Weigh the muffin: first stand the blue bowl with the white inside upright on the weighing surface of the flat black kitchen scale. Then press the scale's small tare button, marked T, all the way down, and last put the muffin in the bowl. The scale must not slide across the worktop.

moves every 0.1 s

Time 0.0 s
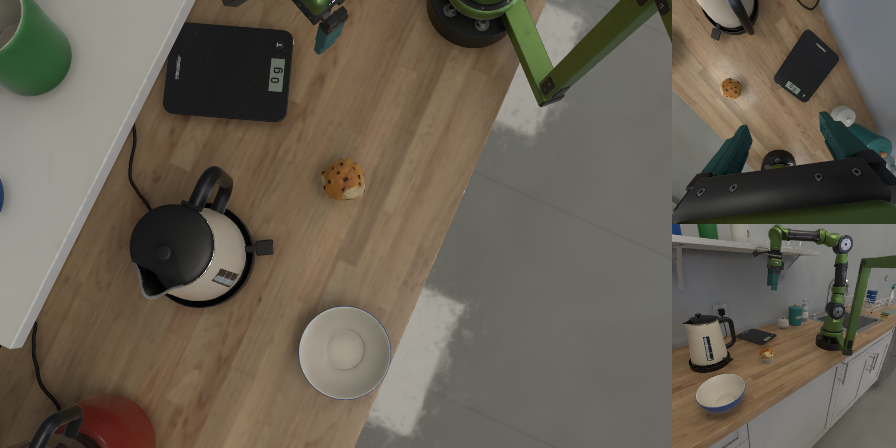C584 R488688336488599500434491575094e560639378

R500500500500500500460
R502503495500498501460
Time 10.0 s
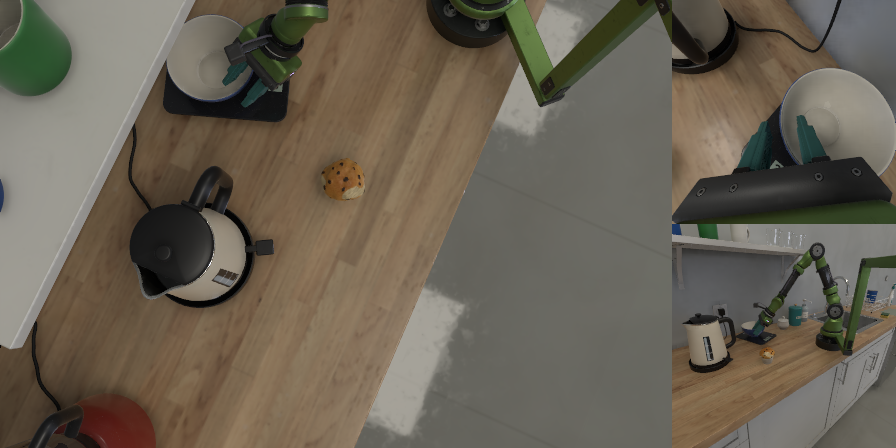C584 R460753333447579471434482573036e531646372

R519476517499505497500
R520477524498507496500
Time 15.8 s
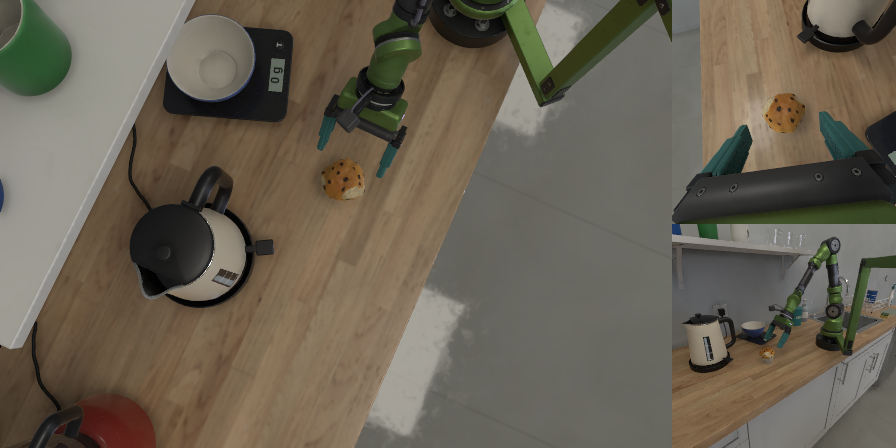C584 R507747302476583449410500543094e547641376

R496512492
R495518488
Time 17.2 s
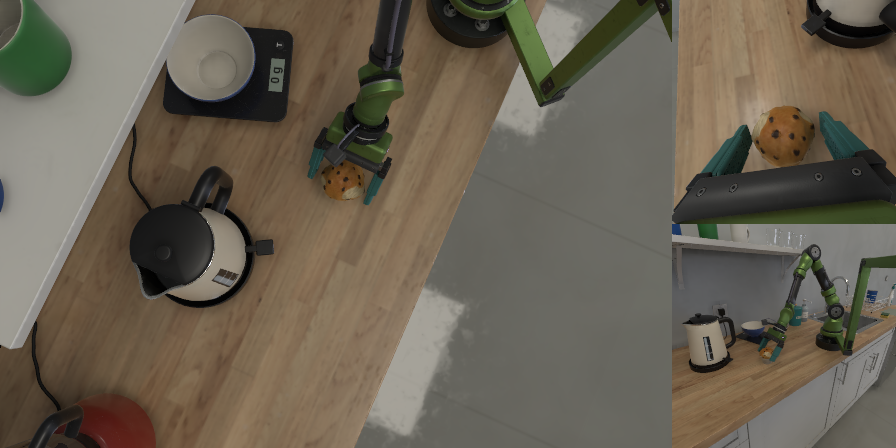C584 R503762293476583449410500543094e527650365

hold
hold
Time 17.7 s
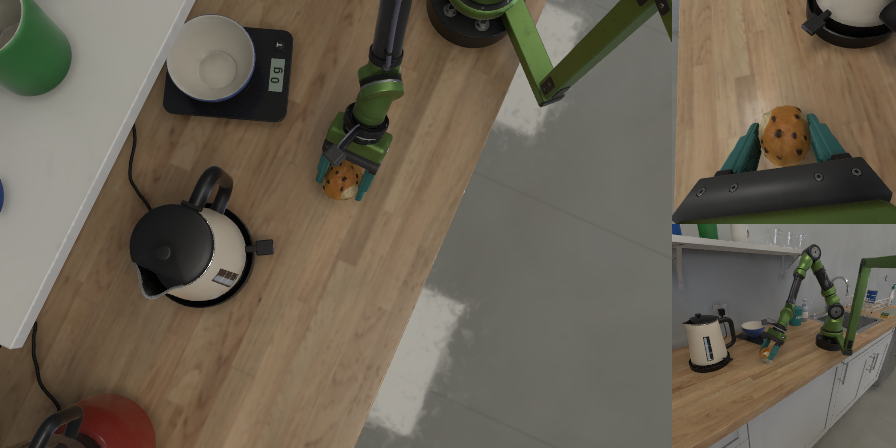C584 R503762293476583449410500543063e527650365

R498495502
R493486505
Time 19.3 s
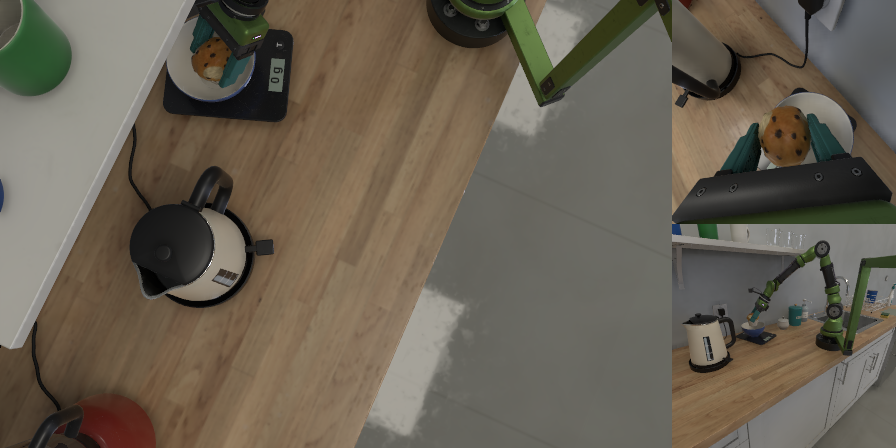C584 R451738339456583465438501578063e537644377

R483522525501505501500
R490520514
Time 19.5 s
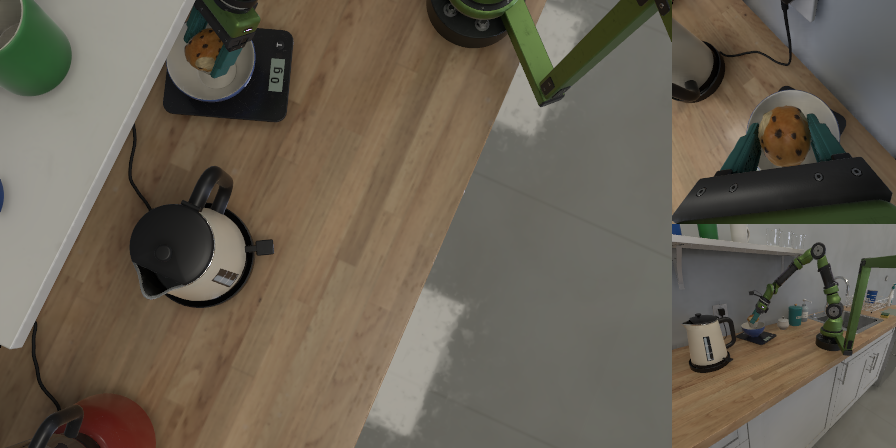C584 R448741343455583466440500580063e532645378

R495513505500501500500
R498505501
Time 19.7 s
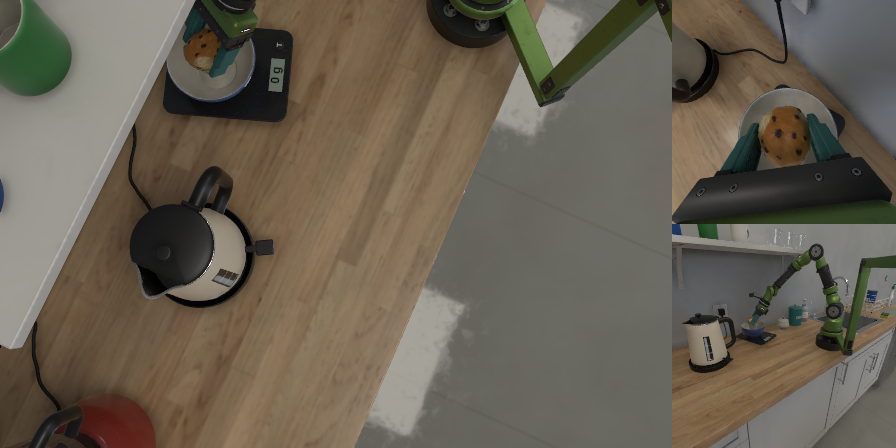C584 R447745344455583467440500580063e530647379

R500501500
hold
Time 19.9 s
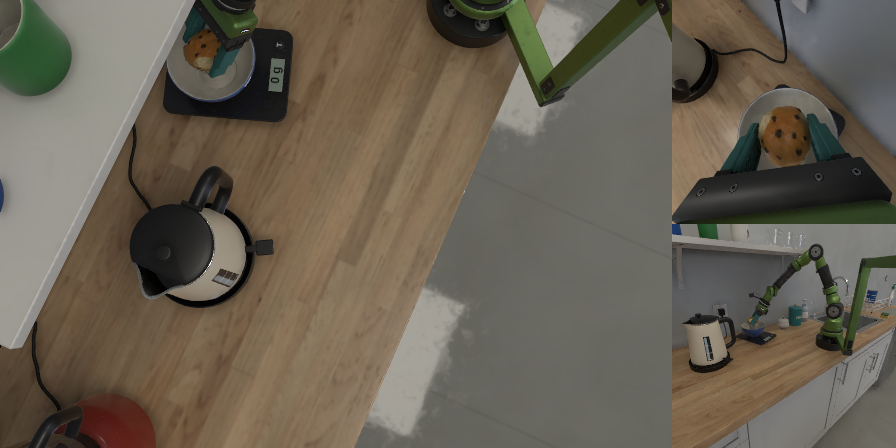C584 R446745344455583467441500580063e529647379

hold
R500507500
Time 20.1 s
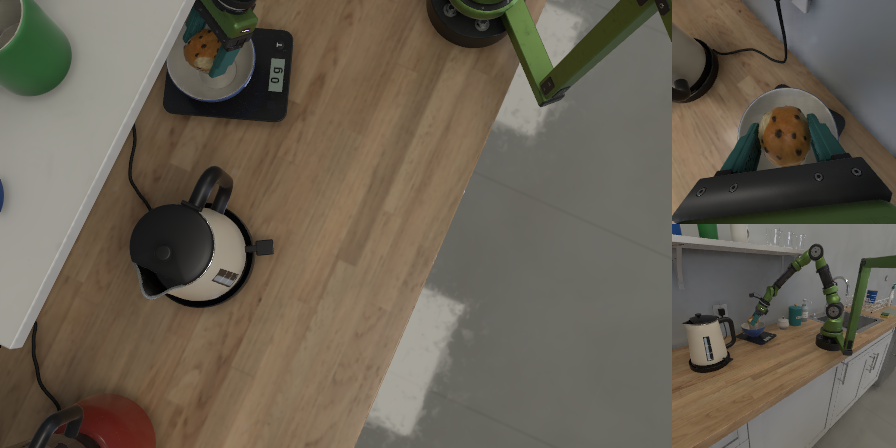C584 R446745344455583467441500580063e529647379

R500515500
R501519500
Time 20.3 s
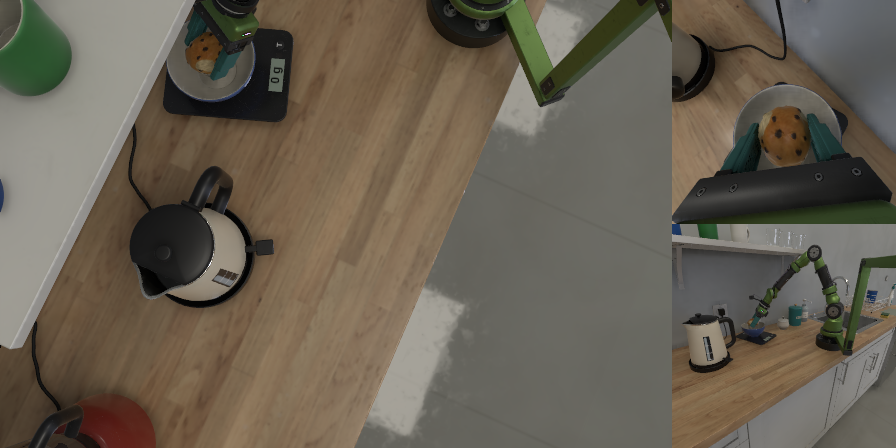C584 R447749344455583467441500580063e527648380

R501518500
R500515500
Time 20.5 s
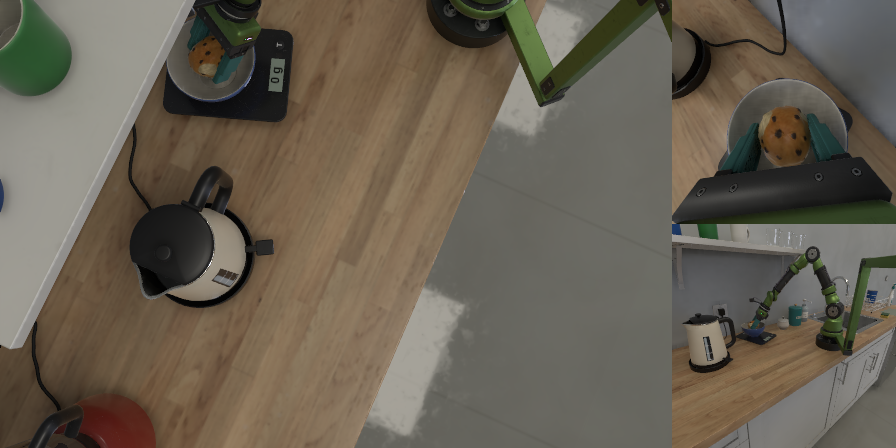C584 R447753345455583467441500581063e525649381

R500510500
R500505500
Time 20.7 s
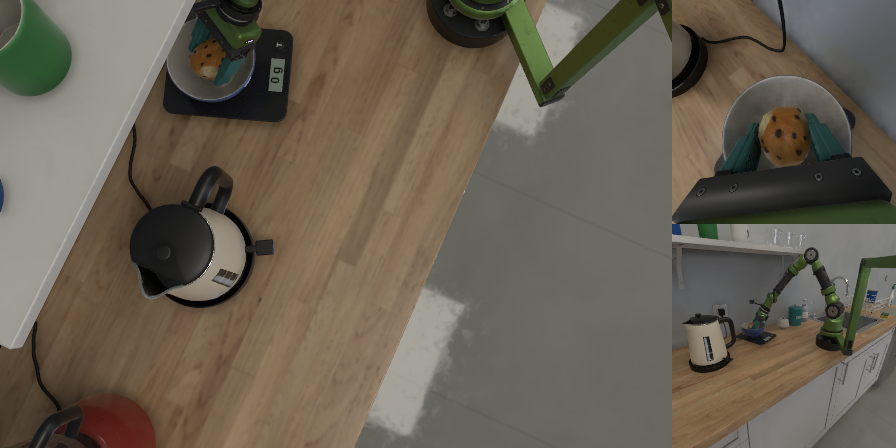C584 R447755344455583467441500580063e523650383

hold
hold
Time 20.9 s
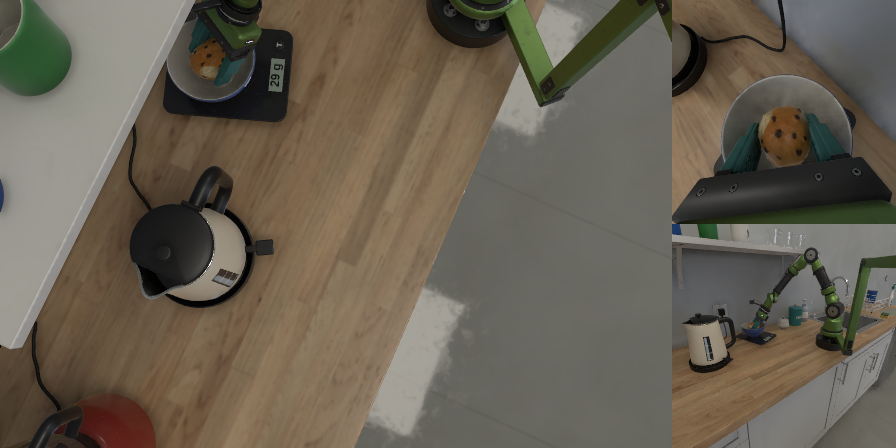C584 R447755344455583467441500580063e522651383

hold
R500500500500500500518
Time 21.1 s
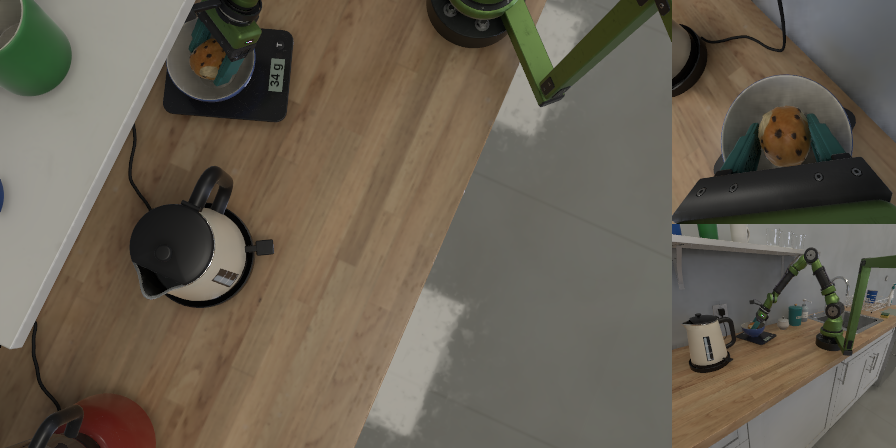C584 R447755344455583467441500580063e522651383

hold
hold
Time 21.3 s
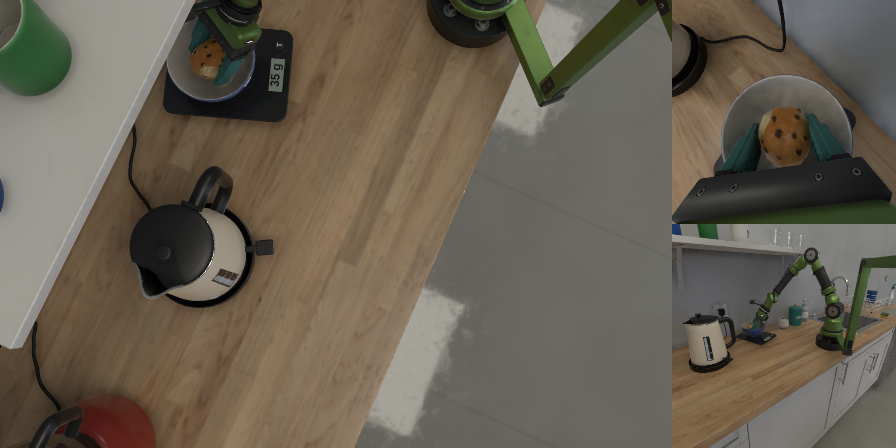C584 R447755344455583467441500580067e522651383

hold
hold
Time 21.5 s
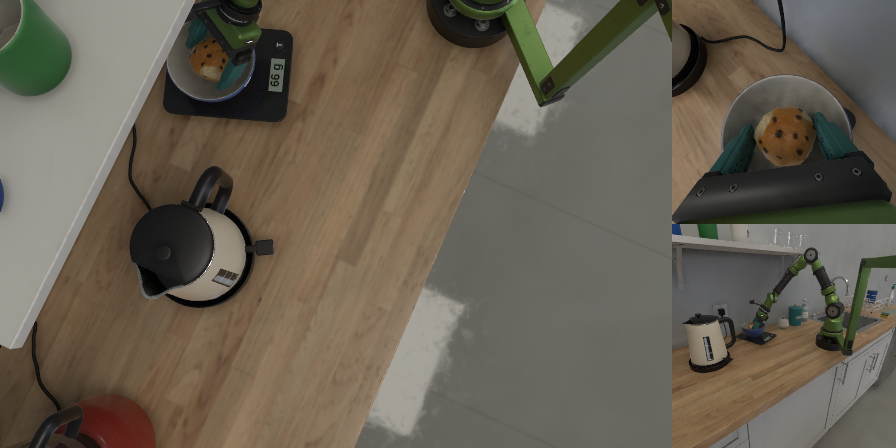C584 R447755344455583467441500580081e522651383

hold
R501494500
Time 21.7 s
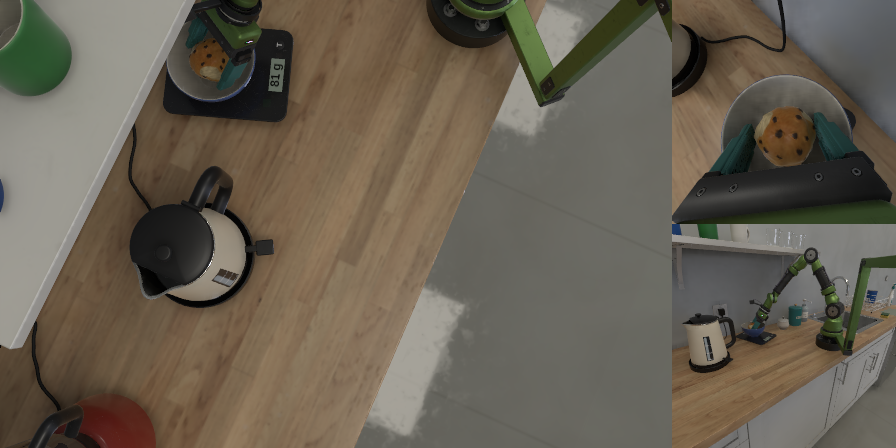C584 R447755344455583467441500580081e522651383

R502484501
R504470503e524487495
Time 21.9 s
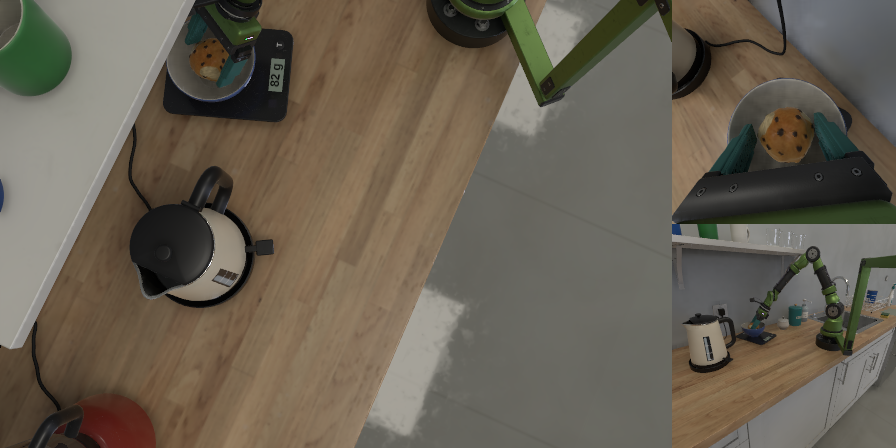C584 R447752345455583467441500581081e525649382

R508457506
R510451509
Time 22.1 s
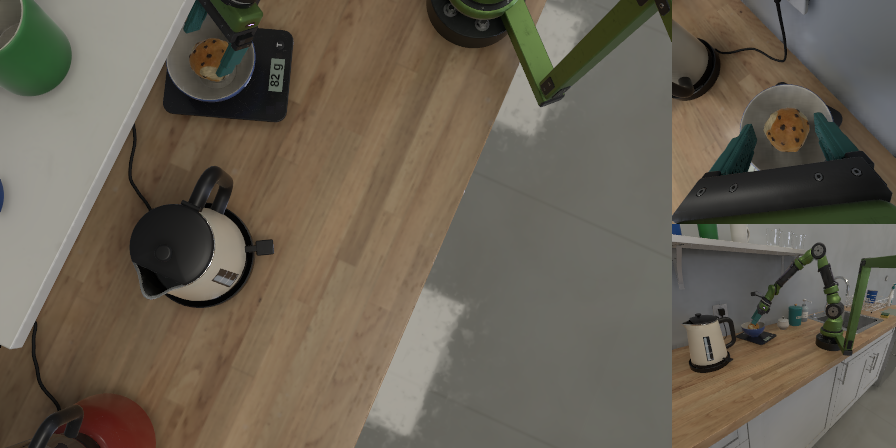C584 R449740346454583467441500581081e532645381

R512453509
R511463508
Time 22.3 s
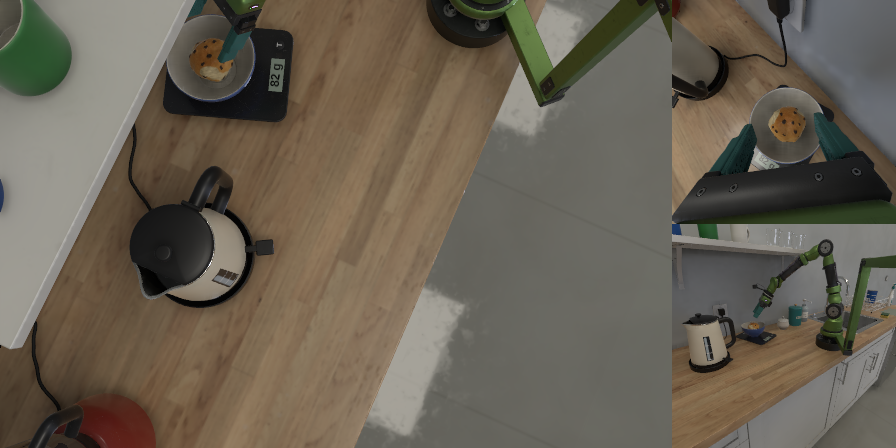C584 R452730348454583467441500581081e541642380

R508474506
R504485503
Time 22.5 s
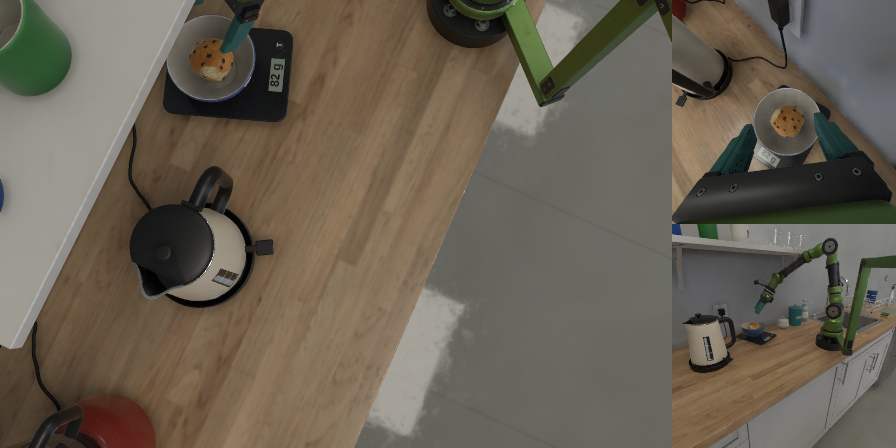C584 R453726349455583467441500581081e546641379

R502494501
hold
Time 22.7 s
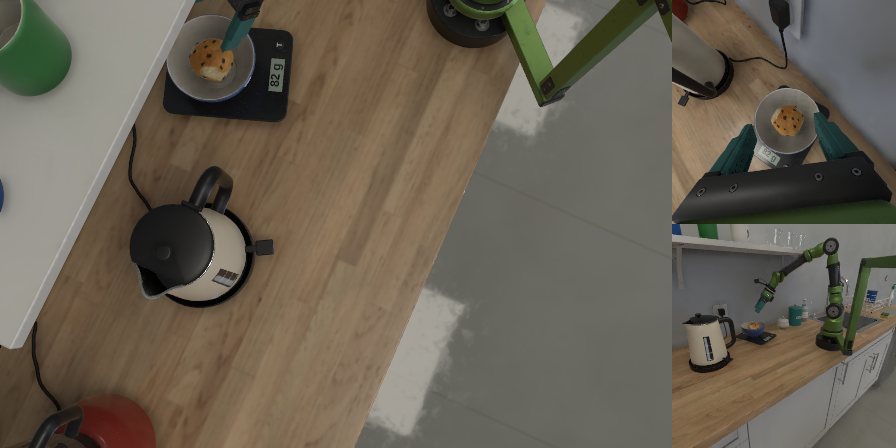C584 R454725349455583467441500580081e547641379

R500500500
hold
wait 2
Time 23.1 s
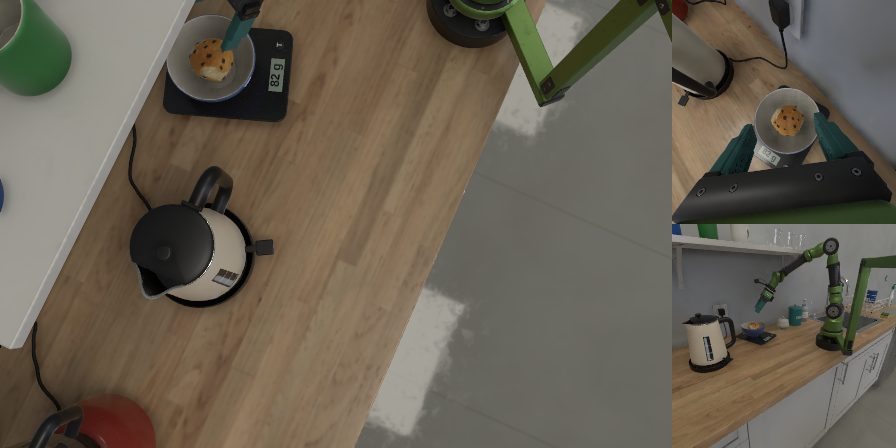C584 R454725349455583467441500580081e547641379

hold
hold
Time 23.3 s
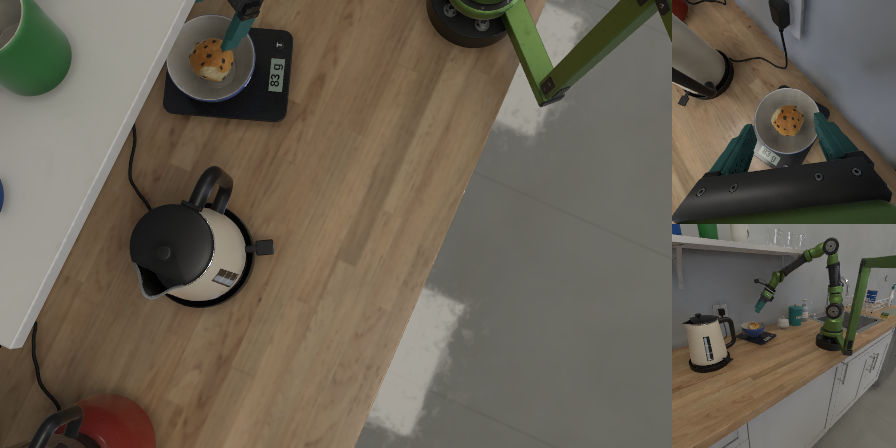C584 R453725349455583467441500580081e547641379

hold
hold
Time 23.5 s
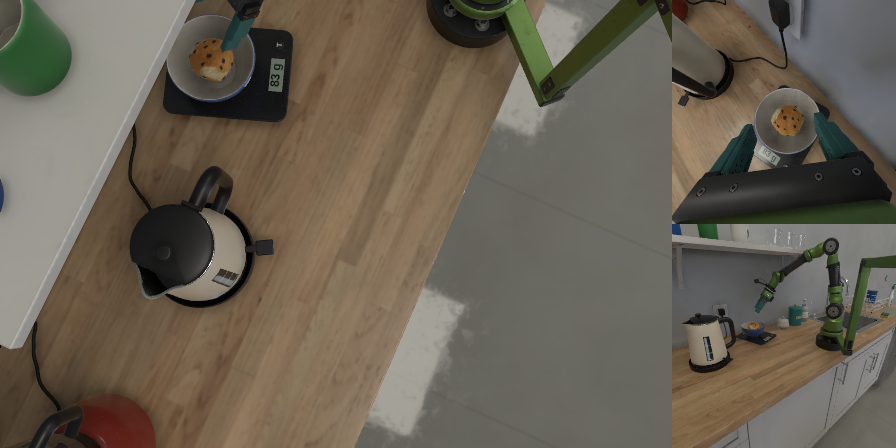C584 R453725349455583467441500580081e547641379

hold
hold
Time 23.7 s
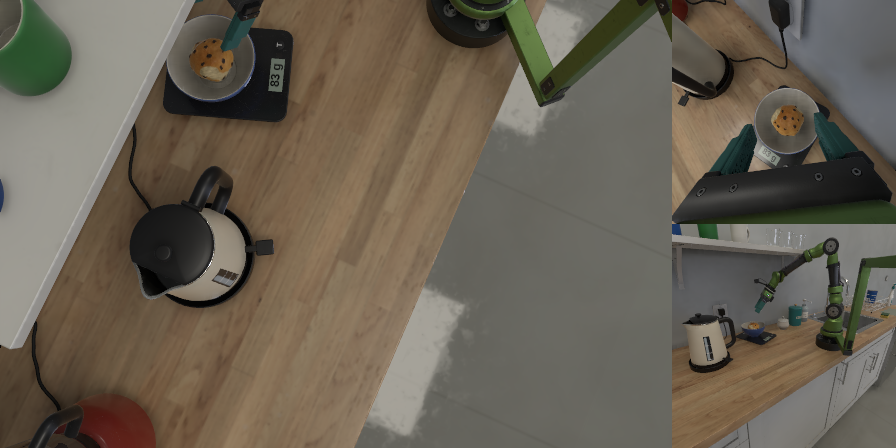C584 R453725349455583467441500580081e547641379

hold
hold
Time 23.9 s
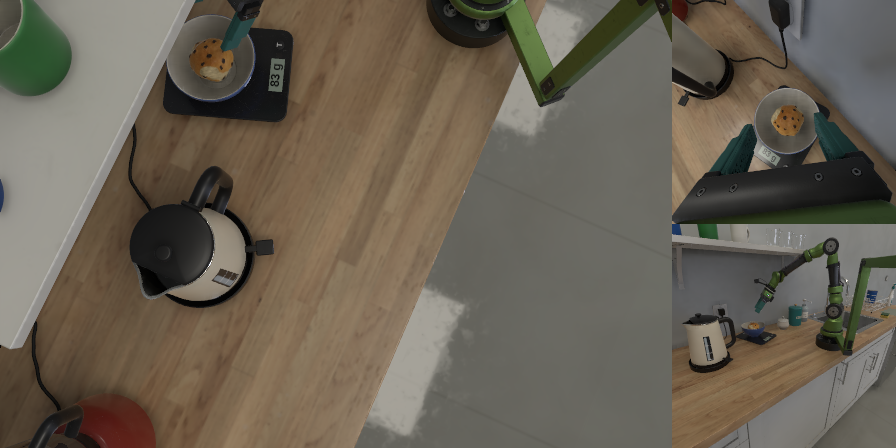C584 R453725349455583467441500580081e547641379

done
